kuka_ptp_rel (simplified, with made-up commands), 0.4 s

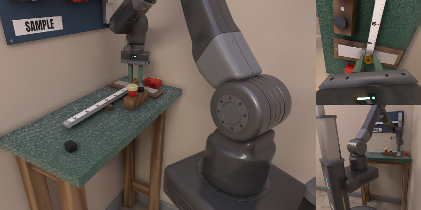R joints -2 48 76 0 56 -133, 619 -42 897, 0 0 -100, 70 71 1, 27. Torso joints 457. Base. Camera -176 396 1241, 73 -51 -45, -55 -83 5

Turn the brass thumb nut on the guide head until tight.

PTP_REL {A1 0.00, A2 0.08, A3 -0.11, A4 -0.17, A5 0.02, A6 51.55}
GRIP(15.8)
